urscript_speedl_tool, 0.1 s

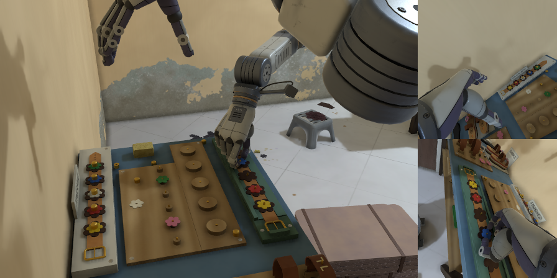R 65 538 857, 0 100 0, -45 0 -89, 14, tips 18 26 107, 18 66 108, 7 45 63, -10 43 56, -22 42 51. L -93 191 625, 0 100 0, 99 0 14, 96, tips 15 12 123, 21 -106 124, 4 -106 125, -13 -107 122, -28 -104 102. Base. Camera 546, -1 48 88, 100 1 0

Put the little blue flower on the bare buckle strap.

speedl(in_tool([0.000, -0.002, 0.007, 0.00, 0.00, 0.00]), a=5) # right
rq_move(255) # right
set_thumb([0.000, 0.000, 0.000]) # right
set_index([0.000, 0.000, 0.000]) # right
set_middle([0.000, 0.000, 0.000]) # right
set_ring([0.000, 0.000, 0.000]) # right
set_little([0.000, 0.000, 0.000]) # right
speedl(in_tool([0.000, 0.000, 0.000, 0.00, 0.00, 0.00]), a=5) # left
rq_move(0) # left
set_thumb([0.000, 0.000, 0.000]) # left
set_index([0.000, 0.000, 0.000]) # left
set_middle([0.000, 0.000, 0.000]) # left
set_ring([0.000, 0.000, 0.000]) # left
set_little([0.000, 0.000, 0.000]) # left
set_base([0.000, 0.000, 0.00])
